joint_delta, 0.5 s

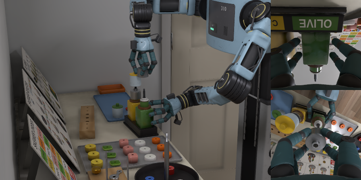R joints 92 14 -89 88 92 -91 -34, 457 13 1075, 0 1 -100, -31 95 0, 17, tips 19 -17 130, 19 17 130, -19 17 130, -19 -18 130. L joints 39 19 -106 98 -41 -92 20, 439 23 895, 97 1 -23, -1 100 0, 67, tips 18 42 131, 19 -41 131, -19 -41 131, -19 41 131. Torso joints 787. Base. Camera 1055 1568 1521, -33 -90 -30, -94 35 -2

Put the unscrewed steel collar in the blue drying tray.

R512717520632517469416485t499525487i501462474m501462475r501540473 L500501500501499499500501t500501500i500500500m500500500r500501500
